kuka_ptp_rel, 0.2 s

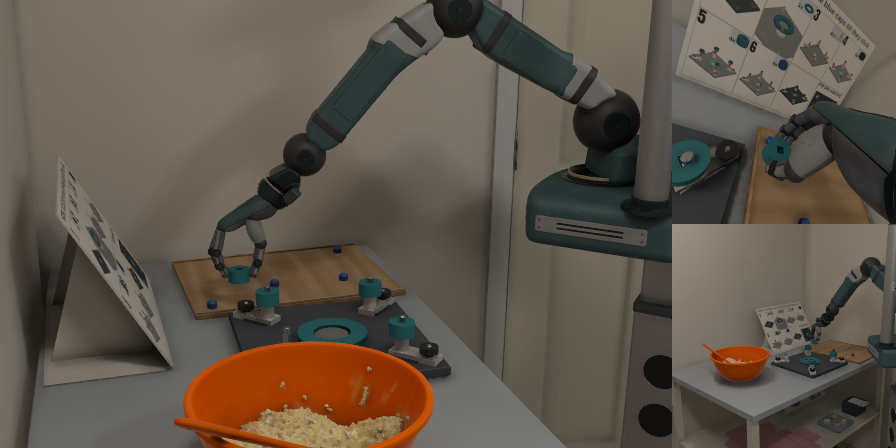R joints -35 49 91 2 13, 589 392 81, -5 13 -99, 91 42 1, 33, tips 15 22 124, 24 69 126, 7 70 125. Torso joints 712. Base. Camera -313 1590 606, 48 -83 -28, -86 -50 0

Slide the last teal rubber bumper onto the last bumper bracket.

PTP_REL {A1 -2.12, A2 -3.15, A3 1.63, A4 1.72, A5 0.12}
GRIP(17.7)
